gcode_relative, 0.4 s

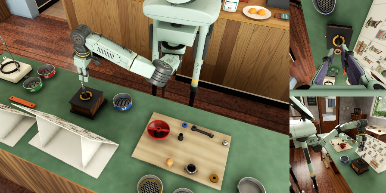R 571 -360 1039, 0 -17 -99, 100 3 -1, 19. Base. Camera 1274 217 1812, -63 -24 -74, -33 94 -2

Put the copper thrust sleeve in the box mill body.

G91 G1 X3.3 Y-20.4 Z-12.6 A-1.5 B0.2 C0.4 S12.8
